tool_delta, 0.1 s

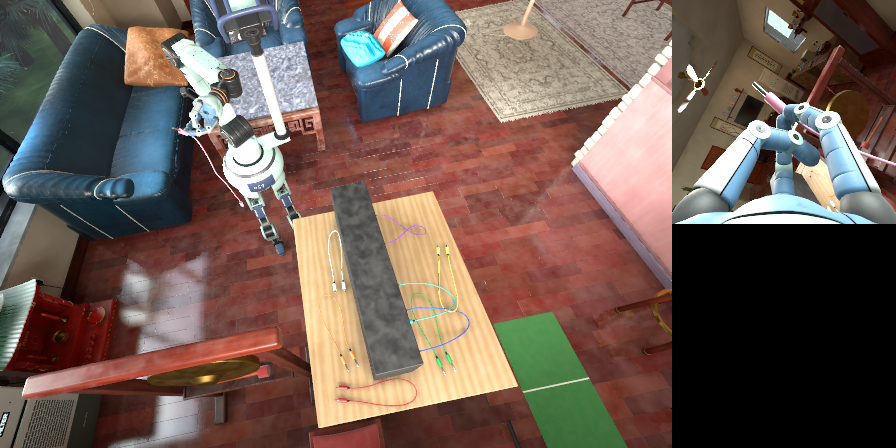R -521 618 736, -35 -3 -94, -4 100 -2, 12, tips 0 28 99, 6 4 146, -7 4 146. Base. Camera 1254, -8 86 51, 100 9 0

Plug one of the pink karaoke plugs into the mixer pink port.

R520500496501503501505t500500500i483498490m517498490 B500500500
